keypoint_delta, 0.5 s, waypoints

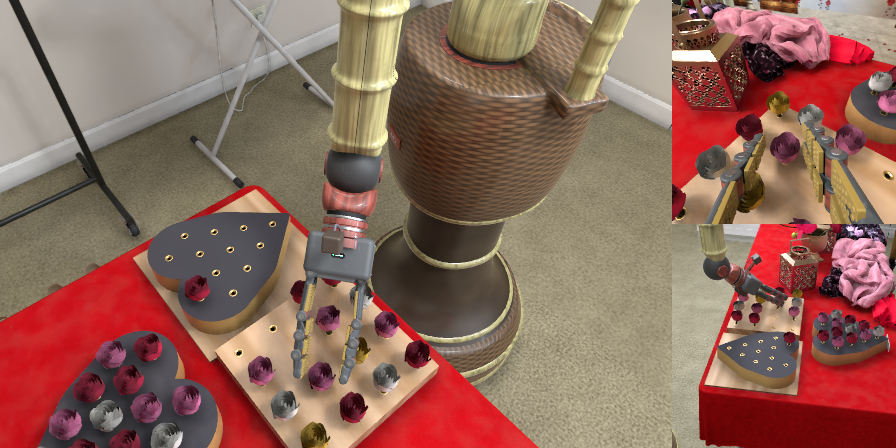R -14 663 314, -15 58 -80, -98 1 19, 47. Camera 747, 0 76 65, 100 0 0

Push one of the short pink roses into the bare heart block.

R500506499480500503517500496
